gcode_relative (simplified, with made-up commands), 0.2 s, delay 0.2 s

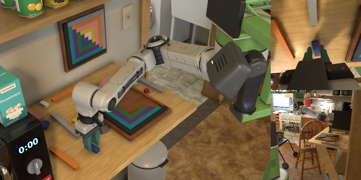R 732 -203 1020, 0 0 -100, -85 -53 0, 30. Base. Camera 878 679 1921, -27 -75 -60, -94 34 0

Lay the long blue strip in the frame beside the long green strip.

G91 G1 X0.1 Y0.0 Z-0.3 A0.0 B0.0 C0.0 S0.0
